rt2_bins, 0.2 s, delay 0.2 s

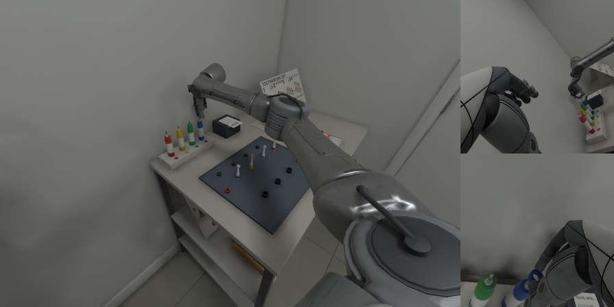R 890 -349 165, 4 12 -99, 99 -12 2, 6, tips 17 35 122, 18 67 123, 7 47 74, -11 45 66. L 561 225 369, 42 -51 -75, -44 61 -66, 104, tips 9 10 133, 25 -112 135, 6 -113 135, -11 -113 131. Base. Head -32 37. Camera 130 -46 553, 67 -42 -61, -53 -85 0

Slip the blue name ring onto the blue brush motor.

0 128 128 124 128 128 128 255 128 128 128 128 128 128 128 128 128 128 128 128 128 128 128 128 128 128 0 128 128 128 128 128 128 128 128 128 128 128 128 128 128 128 128 128
